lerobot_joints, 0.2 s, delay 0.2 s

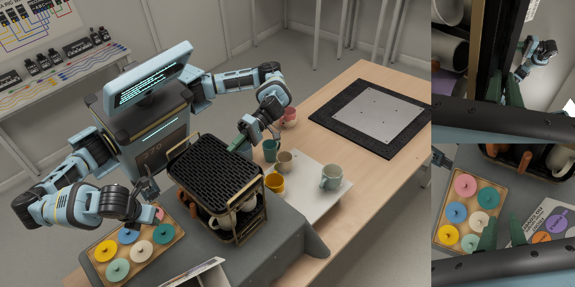R joints 140 50 -98 90 -53 98 -79, 475 -253 428, -14 30 -94, 84 54 5, 20. L joints 115 55 -80 106 -27 45 31, 476 86 467, 1 -97 -22, 0 -22 97, 9. Torso joints 448. Base. Camera 1087 -352 1237, -61 38 -69, 65 74 -16
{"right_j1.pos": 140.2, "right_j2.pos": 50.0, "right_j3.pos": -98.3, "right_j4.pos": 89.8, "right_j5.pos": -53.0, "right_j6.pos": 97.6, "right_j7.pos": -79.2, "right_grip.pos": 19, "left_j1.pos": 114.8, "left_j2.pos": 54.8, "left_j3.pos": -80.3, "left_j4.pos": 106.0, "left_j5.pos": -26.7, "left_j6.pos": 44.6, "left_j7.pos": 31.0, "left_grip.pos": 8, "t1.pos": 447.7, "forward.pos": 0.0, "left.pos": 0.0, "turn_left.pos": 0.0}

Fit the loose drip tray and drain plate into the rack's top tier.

{"right_j1.pos": 140.2, "right_j2.pos": 50.0, "right_j3.pos": -98.3, "right_j4.pos": 89.8, "right_j5.pos": -53.0, "right_j6.pos": 97.6, "right_j7.pos": -79.2, "right_grip.pos": 19, "left_j1.pos": 120.6, "left_j2.pos": 53.1, "left_j3.pos": -83.3, "left_j4.pos": 104.8, "left_j5.pos": -30.9, "left_j6.pos": 47.5, "left_j7.pos": 37.1, "left_grip.pos": 22, "t1.pos": 447.8, "forward.pos": 0.0, "left.pos": 0.0, "turn_left.pos": 0.0}
